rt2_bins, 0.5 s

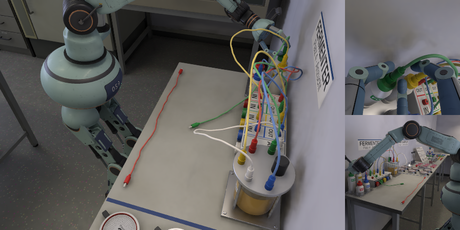R 716 234 194, 83 -47 -30, -45 -88 14, 32, tips 0 -24 146, 21 12 147, -21 12 147. Base. Camera 602 -827 756, -23 69 -69, 95 31 -1

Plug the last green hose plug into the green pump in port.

0 116 135 137 128 128 130 199 128 129 128 126 127 128 131 127 128 128 128 128
